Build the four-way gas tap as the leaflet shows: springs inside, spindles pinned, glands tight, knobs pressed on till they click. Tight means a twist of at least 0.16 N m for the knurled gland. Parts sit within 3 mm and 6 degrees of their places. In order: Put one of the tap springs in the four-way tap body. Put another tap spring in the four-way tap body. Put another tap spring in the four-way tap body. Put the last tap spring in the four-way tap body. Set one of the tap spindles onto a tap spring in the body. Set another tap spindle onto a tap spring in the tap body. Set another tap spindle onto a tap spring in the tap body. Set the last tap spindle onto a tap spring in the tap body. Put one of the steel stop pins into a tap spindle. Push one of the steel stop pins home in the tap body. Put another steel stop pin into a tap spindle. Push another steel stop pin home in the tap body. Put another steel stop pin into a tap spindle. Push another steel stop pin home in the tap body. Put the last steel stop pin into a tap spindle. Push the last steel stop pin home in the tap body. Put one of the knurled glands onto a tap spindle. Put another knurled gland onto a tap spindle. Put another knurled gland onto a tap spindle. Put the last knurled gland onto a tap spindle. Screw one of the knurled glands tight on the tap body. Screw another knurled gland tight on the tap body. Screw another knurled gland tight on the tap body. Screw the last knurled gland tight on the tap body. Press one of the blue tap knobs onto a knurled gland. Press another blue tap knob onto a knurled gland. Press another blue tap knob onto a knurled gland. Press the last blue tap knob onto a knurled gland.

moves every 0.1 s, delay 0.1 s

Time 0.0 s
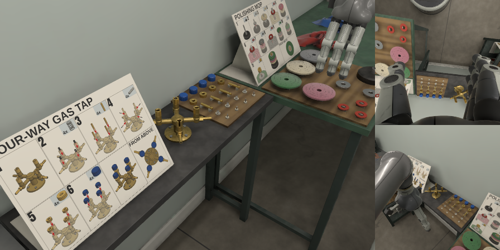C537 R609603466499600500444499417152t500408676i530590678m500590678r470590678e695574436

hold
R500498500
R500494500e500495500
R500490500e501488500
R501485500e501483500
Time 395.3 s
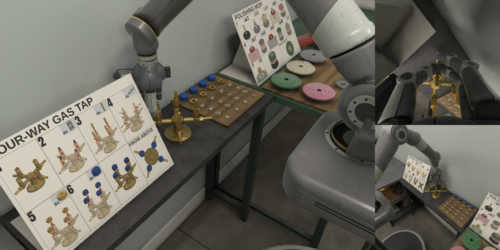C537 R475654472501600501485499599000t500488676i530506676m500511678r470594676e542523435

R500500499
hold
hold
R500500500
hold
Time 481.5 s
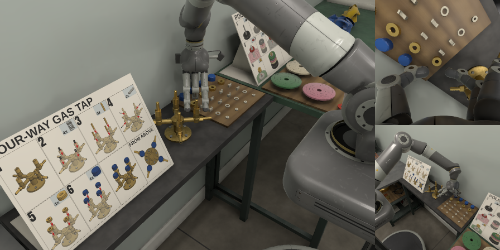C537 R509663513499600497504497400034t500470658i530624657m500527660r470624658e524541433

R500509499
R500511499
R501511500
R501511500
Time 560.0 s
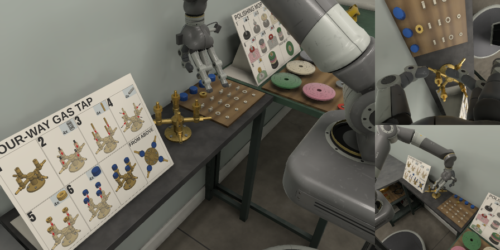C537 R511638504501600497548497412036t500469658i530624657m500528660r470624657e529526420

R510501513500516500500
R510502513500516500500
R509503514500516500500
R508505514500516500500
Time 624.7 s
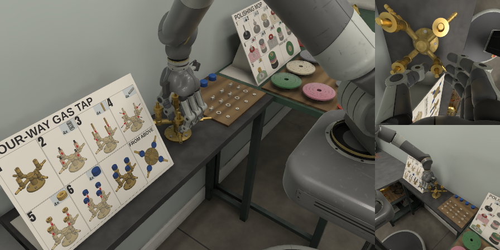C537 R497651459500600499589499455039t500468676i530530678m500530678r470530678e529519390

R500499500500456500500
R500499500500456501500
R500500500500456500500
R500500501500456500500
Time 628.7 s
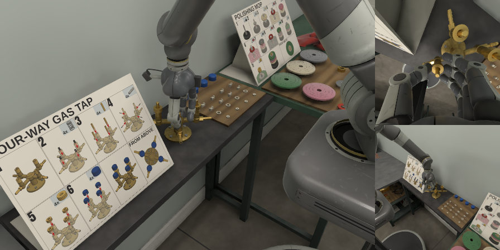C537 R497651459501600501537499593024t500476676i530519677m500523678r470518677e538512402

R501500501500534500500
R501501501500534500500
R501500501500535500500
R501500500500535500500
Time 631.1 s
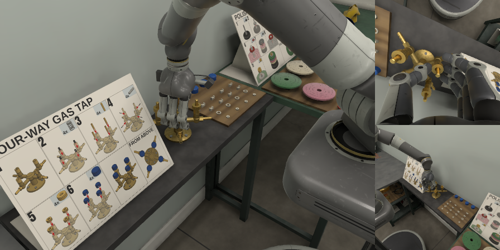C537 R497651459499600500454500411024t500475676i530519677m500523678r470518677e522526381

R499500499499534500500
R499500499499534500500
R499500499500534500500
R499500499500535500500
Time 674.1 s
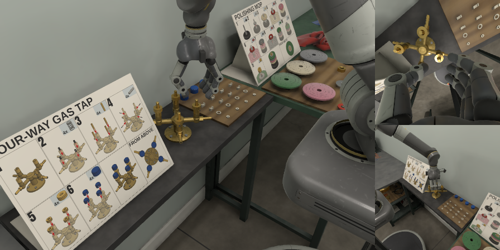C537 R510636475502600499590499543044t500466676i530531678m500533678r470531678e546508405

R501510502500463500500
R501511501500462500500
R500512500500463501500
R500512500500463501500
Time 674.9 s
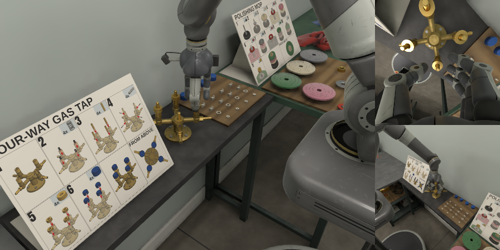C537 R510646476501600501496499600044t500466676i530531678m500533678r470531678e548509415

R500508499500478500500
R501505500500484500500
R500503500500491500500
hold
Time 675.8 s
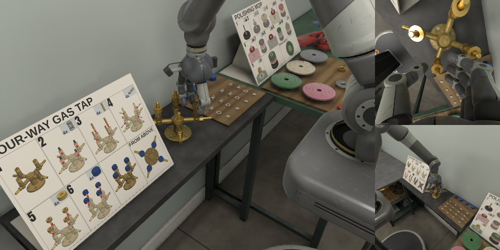C537 R510649476501600501464499593044t500466676i530531678m500533678r470531678e548510418

Rt500509500i500491500m500491500r500492500
Rt500512500i500488500m500488500r500489500
Rm500488500r500489500
Rt500503500i500499500m500499500r500499500
Rt500504498i500500499m500499499r500500499
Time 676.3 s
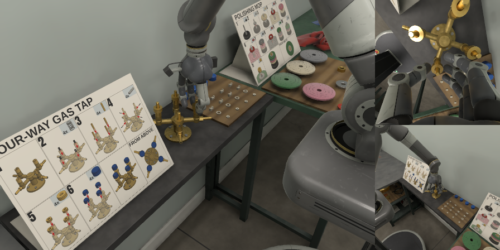C537 R510649476501600501464499593026t500474676i530521678m500523678r470521678e548510418

Rt500506497i500499499m500498498r500500499
R500500500m500497499
R500500500t500507498i500497499m500496499r500498500
Rr500498500
Rt500506499
Ri500499500
Rm500495499r500499500
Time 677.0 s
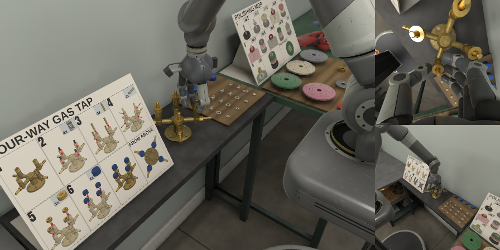C537 R510650476501600501464499593025t500476675i530519677m500524678r470520677e548510418

hold
R500500501500505500500t500506498i500499500
R500500501500514500500r500499500
R500500501500524500500
R500500501500534500500m500495499
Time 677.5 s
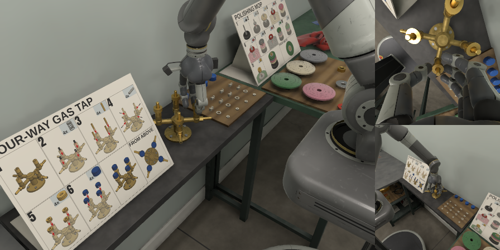C537 R510650476501600501484499599025t500476675i530518677m500524678r470519677e547510417

R500500501500540500500
R500500501500541500500
R500500500500541500500m500494499
R501500500501541500500
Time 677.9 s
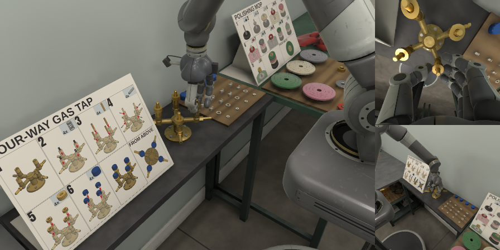C537 R510649476502600500545499589025t500476675i530518677m500524678r470519677e543512413

R501500500501541500500
R501500500500541500500i500499500
R501500500500541500500
R500500500500540500500m500494498
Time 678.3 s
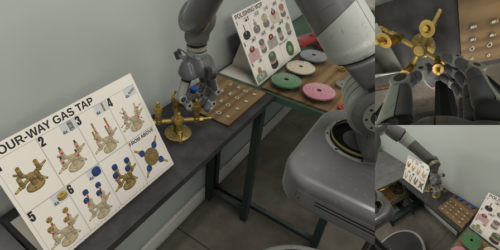C537 R510650476501600500590499544024t500476675i530517677m500524678r470519677e538513409

R500500500500540500500t500507498
R501500500500540500500
R501500499500540500500
R501500499500540500500t500506498
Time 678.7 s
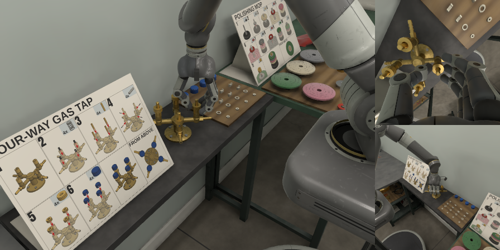C537 R510649476501600499599499483024t500476675i530517676m500524678r470519677e534516405

R500500499500541500500
R500500499500541500500
R500500499500540500500
R500500499500540500500
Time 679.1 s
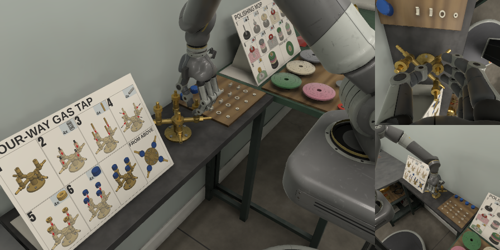C537 R510650476500600499569499428024t500476675i530517676m500524678r470519677e530519402

R500500499500540500500
R500500499500540500500
R499500498500540500500
R500500498500541500500
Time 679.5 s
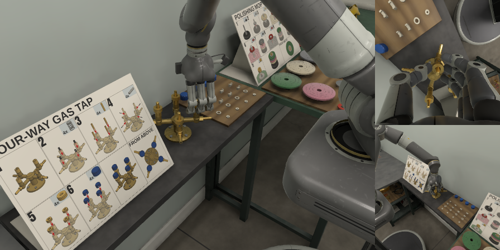C537 R510649476499600499513499401024t500476675i530517676m500524678r470519677e527522398

R500500499500540500500
R499500499500540500500t500507498
R499500499500540500500
R499500499500540500500
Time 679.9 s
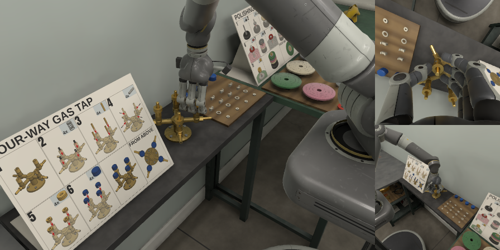C537 R510650476499600500452500412024t500476676i530517676m500524678r470519677e523525395

R499500499500540500500
R499500499500541500500
R499500499500540500500
R499501499500540500500
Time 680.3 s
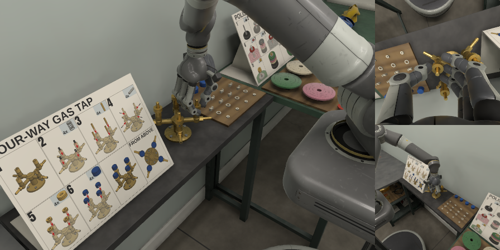C537 R510650476500600501409500458025t500476676i530517676m500524678r470519677e521528393

R499500500500540500500
R499500500500540500500
R499500500500540500500
R499500500500541501500
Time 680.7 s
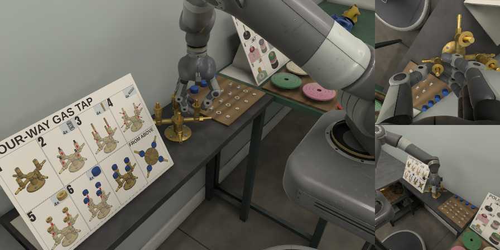C537 R510650476500600501402500519024t500476676i530517676m500524678r470519677e518531391

R499500500500541501500
R499500500500540500500
R499500501500534500500
R499500501500527500500
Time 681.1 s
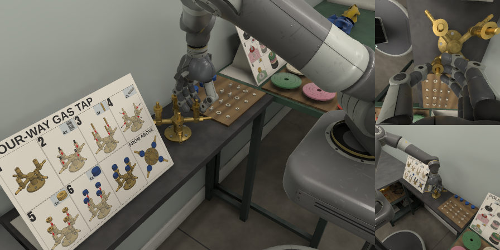C537 R510650476500600501430500571024t500476676i530517676m500524678r470519677e517533390

R499500501500516500500
R499500501500506500500m500494498
hold
hold
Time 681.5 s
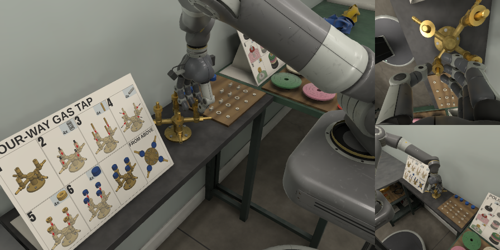C537 R510650476501600501442500581025t500475676i530517676m500524678r470519677e517533389

Rt500505499m500496499
Rt500501500m500499500
Rt500499500i500501500m500501500r500501500
Rt500498500i500503500m500503500r500503500
Rt500497500i500504500m500504500r500504500
Rt500496499i500506500m500505500r500506500
Rt500494500i500509501m500504500r500508501
Ri500508501
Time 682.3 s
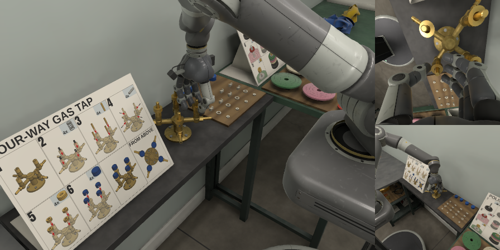C537 R510650476501600501441500581033t500471676i530522677m500528678r470524677e517533390

Rt500497500i500506501r500505501
Ri500504501
R500500499500498500500
R500500499500492500500
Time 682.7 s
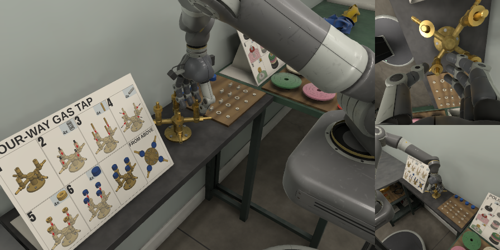C537 R510650476501600501441500581039t500468676i530529678m500530678r470529678e517533390

R500500500500483500500
R500500501500469500500
R500500500500458500500e502497501
R501500500500454500500
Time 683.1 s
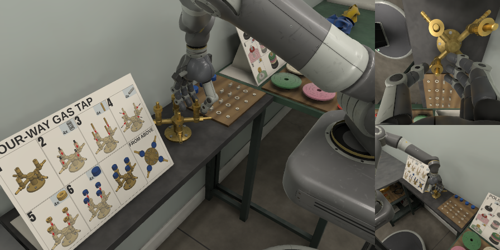C537 R510650476500600501416500554039t500468676i530530678m500530678r470529678e517532390

R500500500500454500500
R500500500500454500500
R500499500500453500500
R500499499500453500500
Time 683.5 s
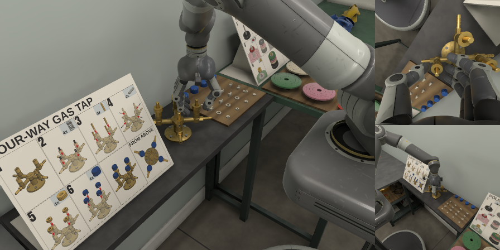C537 R510650476499600501401500484039t500468676i530530678m500530678r470529678e520529392

R500500500500454500500
R501500500500454500500
R500500500500453500500
R500500500500453500500
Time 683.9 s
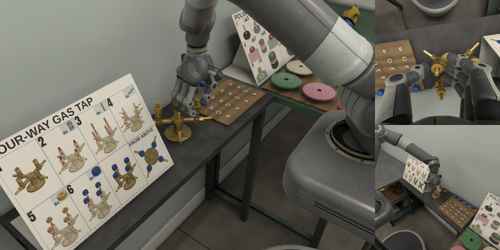C537 R510650476499600500437499422039t500468676i530530678m500530678r470529678e523526395

R500500500500454500500
R501500500500454500500
R500499500500453500500
R500499500500453500500
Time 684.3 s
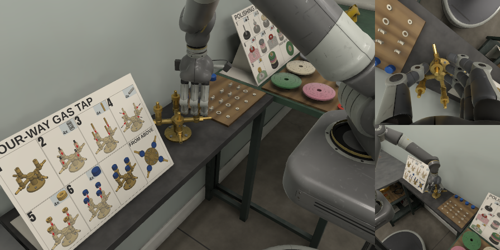C537 R510650476499600499505499400039t500468676i530530678m500530678r470529678e526522398

R500500500500454500500
R500500500500454500500
R500500500500454500500
R501500500500453500500
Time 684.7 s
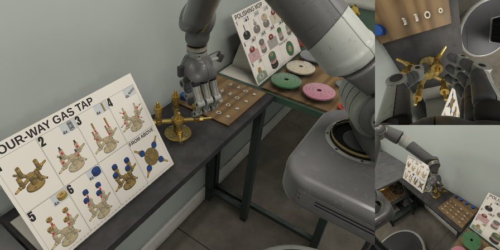C537 R510650476500600499570499429039t500468676i530530678m500530678r470529678e530519402

R500500500500453500500
R500499500500454500500
R500500500500454500500
R500500500500453500500
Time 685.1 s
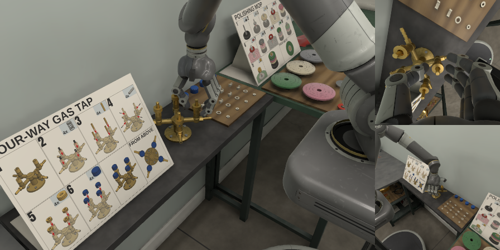C537 R510650476501600499600499493039t500468676i530530678m500530678r470529678e535515406

R500500500500453500500
R500499500499454500500
R500500500499454500500
R500500500500454500500
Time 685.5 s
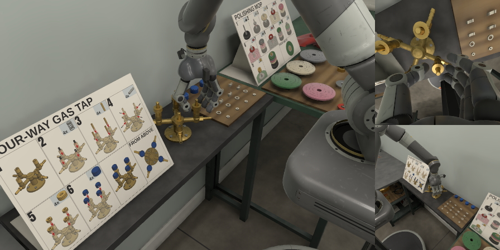C537 R510650476502600500578499562039t500468676i530530678m500530678r470529678e540513411

R500500500500454500500
R500500500500454500500
R500499501500454500500
R501499500499453500500
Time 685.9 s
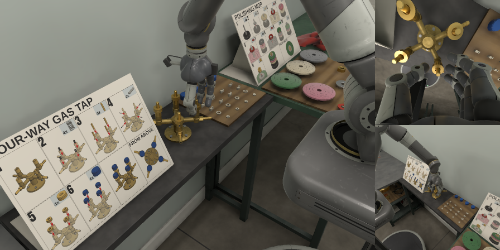C537 R510650476502600501517499598039t500468676i530530678m500530678r470529678e544511415

R500500499499457500500
R500500500500470500500
R500500500500483500500
R500500500500493500500
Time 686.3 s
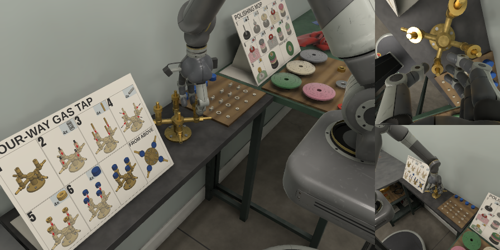C537 R510650476501600501463499593039t500468676i530530678m500530678r470529678e548510418

hold
R500500500500500500500
Rt500505500i500495500m500495500r500495500
Rt500510500i500490500r500490500
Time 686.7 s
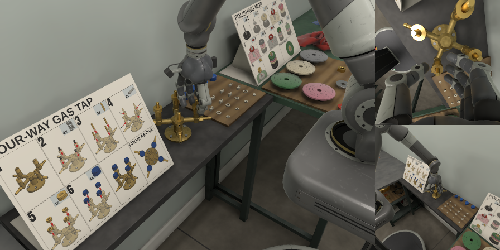C537 R510650476501600501459499591038t500468676i530529678m500529678r470529678e548510418

Rt500510500i500495500m500495500r500495500
Rt500505500i500495500m500495500r500495500
Rt500499500i500497500m500495500r500497500
Rt500502500i500499500m500499500r500499500
Rt500505498i500499499m500499499
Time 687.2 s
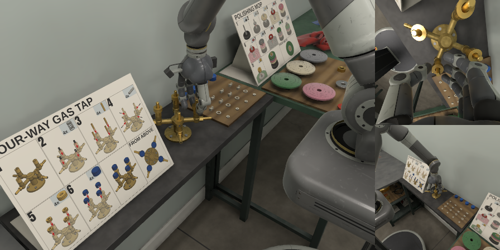C537 R510650476501600501459499591026t500474676i530521678m500524678r470521678e548510418

Rt500509497i500498499m500498499r500499499
Rt500510497m500497499r500498499
Rt500508497
Ri500498500m500495499r500498500
Rt500507498
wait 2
R500499501500509500500
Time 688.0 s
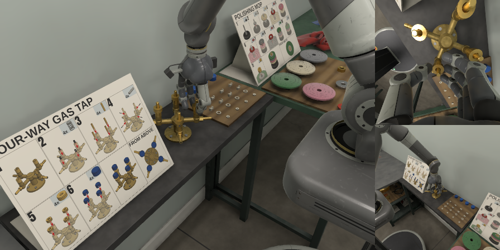C537 R510650476501600501459499591024t500477675i530518677m500524678r470519677e548510418

R500499501500519500500
R500500501500529500500m500495498
R500500501500538500500t500508498m500494498r500499500
R500500501500541500500
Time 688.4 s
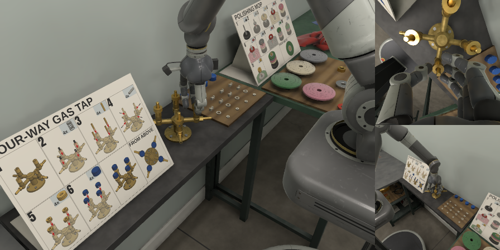C537 R510650476502600501493499600024t500477676i530518677m500525678r470518677e545511416

R500500501500541500500
R501500501501541500500t500507498
R501500501501541500500
R501500501500541500500
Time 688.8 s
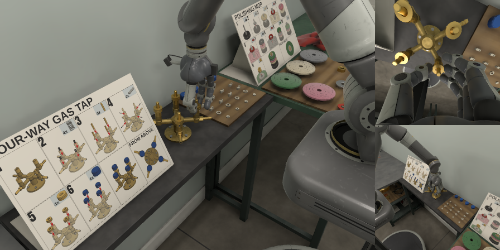C537 R510650476502600500554499584024t500477676i530518677m500525678r470518677e541512412

R501500501500541500500
R501500500500541500500
R501500500500541500500
R501500500500540500500
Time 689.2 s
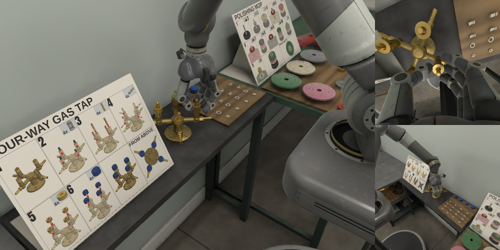C537 R510650476501600499594499535024t500477676i530518677m500525678r470518677e537514408

R501500499500540500500
R501500499500541500500
R501500499500541500500
R501500499500540499500
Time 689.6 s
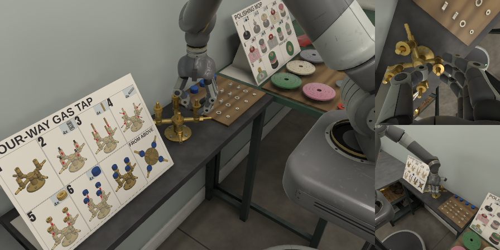C537 R510650476500600499596499472024t500477676i530518677m500525678r470518677e533517404

R501500499500541499500
R501500498500541500500
R501500498500540500500
R500500498500540500500
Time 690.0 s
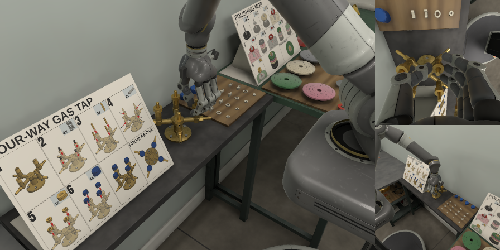C537 R510650476500600499560500420024t500477676i530518677m500525678r470518677e529520400

R500500498500541500500
R500500498500541500500
R499501498500540500500
R499501498500540500500
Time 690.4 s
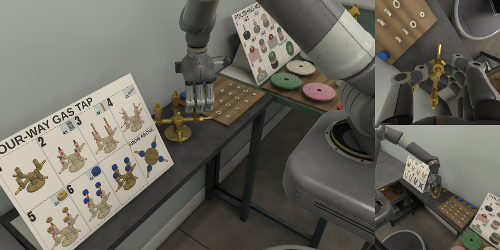C537 R510650476500600500501500400024t500477676i530518677m500525678r470518677e525523397

R499500498499541500500
R499500498499541500500
R498501498500540500500
R498501498500541500500
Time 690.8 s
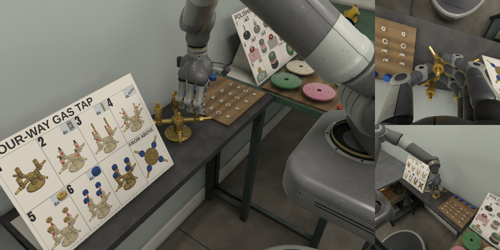C537 R511650476500600500441500419024t500477676i530518677m500525678r470518677e522527394

R498500498500541500500
R498500499500540500500
R498500499500540501500
R498500499500541501500
